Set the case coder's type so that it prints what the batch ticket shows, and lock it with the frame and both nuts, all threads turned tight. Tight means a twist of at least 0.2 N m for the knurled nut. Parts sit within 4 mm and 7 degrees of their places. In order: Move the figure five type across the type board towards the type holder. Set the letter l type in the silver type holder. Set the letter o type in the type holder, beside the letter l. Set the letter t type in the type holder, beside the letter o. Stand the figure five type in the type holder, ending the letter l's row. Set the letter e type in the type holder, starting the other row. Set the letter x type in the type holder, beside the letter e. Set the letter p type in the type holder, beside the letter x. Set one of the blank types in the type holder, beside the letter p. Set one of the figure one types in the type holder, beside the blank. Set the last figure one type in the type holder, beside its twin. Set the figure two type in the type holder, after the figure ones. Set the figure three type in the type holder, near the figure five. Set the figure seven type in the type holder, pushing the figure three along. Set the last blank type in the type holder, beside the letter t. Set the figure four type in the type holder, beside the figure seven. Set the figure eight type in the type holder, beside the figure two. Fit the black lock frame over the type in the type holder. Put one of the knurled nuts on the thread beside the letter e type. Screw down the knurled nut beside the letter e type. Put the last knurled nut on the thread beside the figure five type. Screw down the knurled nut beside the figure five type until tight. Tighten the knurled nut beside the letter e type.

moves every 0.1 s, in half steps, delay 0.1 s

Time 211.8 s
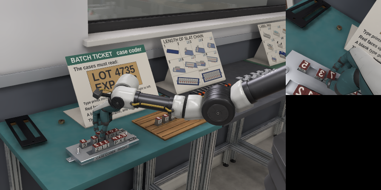C523 R466644511489598482436507576006t515533624i515561625m506545563r490542556l478541551e563595469

R502502490508500508500
R498502490
R494500489
R494496489
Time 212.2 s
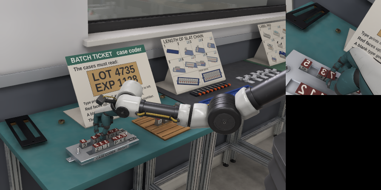C523 R466646510485598487436500577005t515533624i515561625m506545563r490542556l478541551e564597467

R494496489
R496496490
R496496490
R494494489
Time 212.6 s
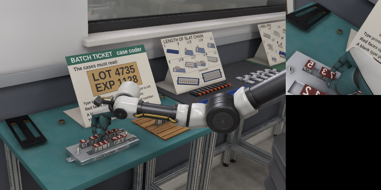C523 R465646509485598487436500577005t515533624i515561625m506545563r490542556l478541551e563596466

R494494489
R494494489
R494496489
R494496489
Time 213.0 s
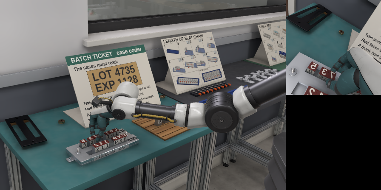C523 R463646507485598487436500577005t515533624i515561625m506545563r490542556l478541551e561595465

R494496489
R494498489
R496498490
R499498493
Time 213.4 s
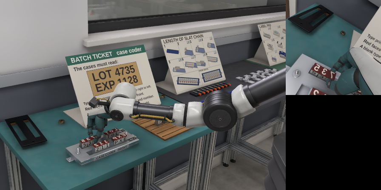C523 R461646506485598487436500577005t515533624i515561625m506545563r490542556l478541551e560593464

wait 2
Rt502516495i503483494r500501500
Rt501507498i501493498
Rt500499500i500501500r500499500
Rt500497500i500503500r500499500
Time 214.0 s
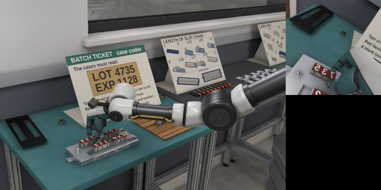C523 R461646506485598487436500577006t515533624i515562625m506545563r490543556l478541551e560593464

Rt500495500i500504500
hold
Rt500498500
Rm500500502r500500503l500500502
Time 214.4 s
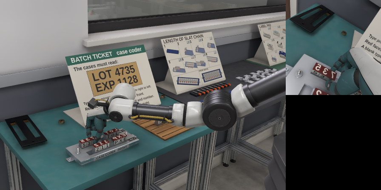C523 R461646505485598486436501576013t515528624i515566626m506545563r490542556l478541551e560593464

R503494499m500499507r500499504l500499503
R504478500t501499500r500497504l501498506
R507456503m500500503r500499506
R525448523503500499500m500500502l500500503
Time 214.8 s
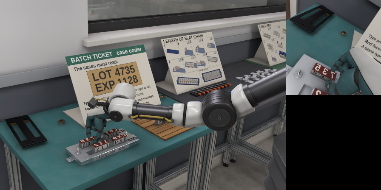C523 R461644506485598486436501577013t515527624i515567626m506544569r490539561l479540556e560594464

R549454549m500500502l500500502
R571470573503498497500r500500502l500500502
R581482581504498495500m500500502
R582490584m500500502
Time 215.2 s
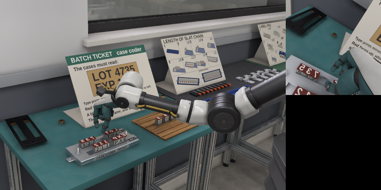C523 R471637516486598488435500576014t515527624i515567626m506543571r490540565l479539559e569599473

R582490584502498494500m500500502
R582490584504498495500m500500502
R582490584504498495500
R584494585504498495500
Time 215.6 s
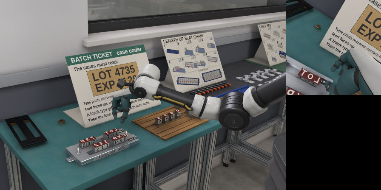C523 R487636533489599491434500576014t515527624i515567626m507543573r490540566l479540559e582602487

R582492584
R582492584503498497500
R582490584504498495500
R584492585504498495500
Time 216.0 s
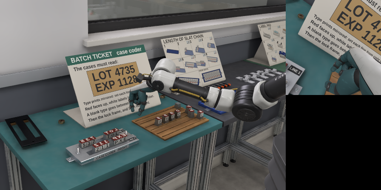C523 R503635550492599493433500575014t515527624i515567626m507543574r490540566l479540559e597599501

R584492585504500495500
R582492584504500495500
R582490584504498495500
R582492584503498497500
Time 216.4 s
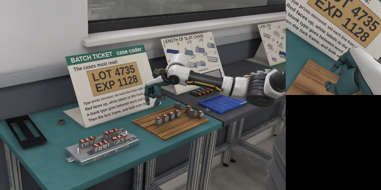C523 R519634567495600495433500574014t515527624i515567626m507543574r490540566l479540559e611589514

R582492584503498497500
R581494581504500495500
R578494578504500495500
R572500571504500495500
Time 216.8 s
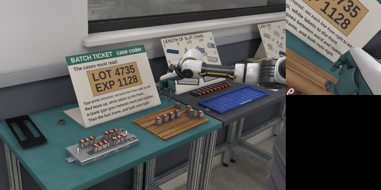C523 R534634584498600498432500573014t515527624i515567626m507543574r490540566l479540559e620578522

R563504563503498497500
R544516544
R529526525503500499500
R512526507
